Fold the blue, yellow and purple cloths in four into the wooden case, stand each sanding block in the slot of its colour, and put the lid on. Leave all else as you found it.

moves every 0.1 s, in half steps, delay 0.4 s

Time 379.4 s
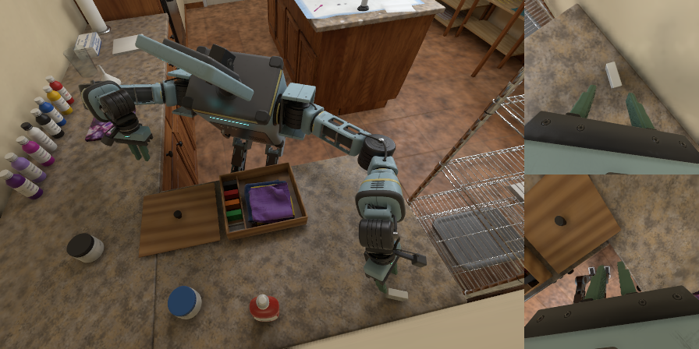C555 R384669390494598484401497515022e332643447 L581695290536588469435500424055e582659380

L508504493497500500500
L508504493
L508504493497498500500
L506504492
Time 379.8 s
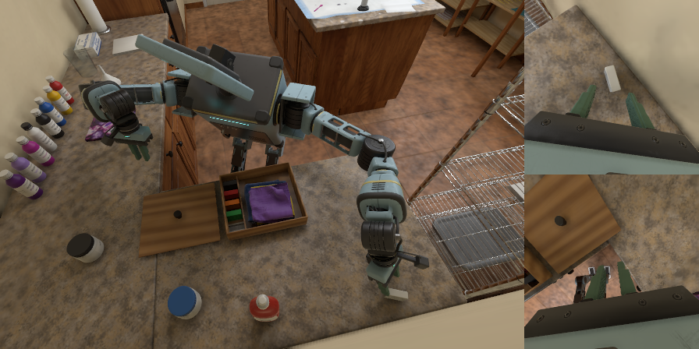C555 R384669390494598484401497515022e332643447 L583696289536588468436499423055e582660380

L508504493497498500500
L508506493
L508506493497500500500
L506506492496500502500
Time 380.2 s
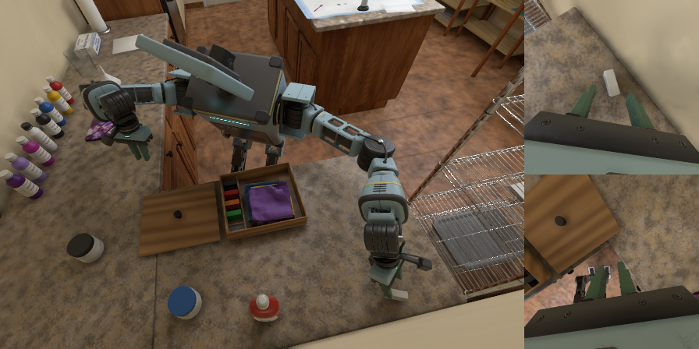C555 R384669390494598484401497515022e332643447 L585697287536587467436497423055e582660379

L508506493
L506508495497498500500
L504510495
L505510496
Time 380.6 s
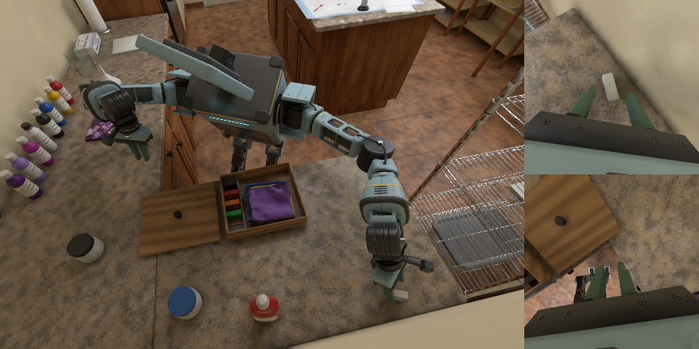C555 R384669390494598484401497515022e332643447 L586698285536587465437495423055e581661379

L505510496
L504510498
L504510498
L504510498
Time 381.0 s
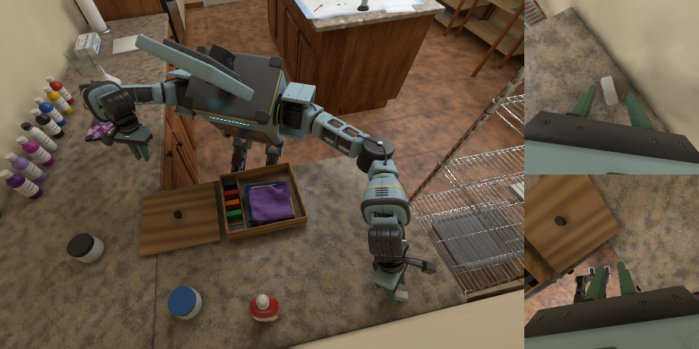C555 R384669390494598484401497515022e332643447 L587700284536586464438493422055e581662379

L501510498
L501510498
L501510498
L501512498
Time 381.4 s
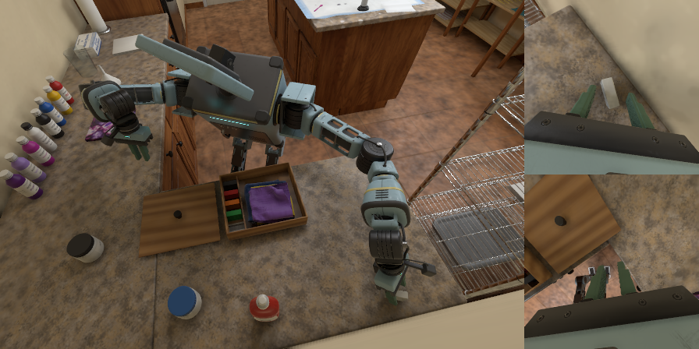C555 R384669390494598484401497515022e332643447 L588702284536586464438493422055e581662379

L503510500
L503506500
hold
hold
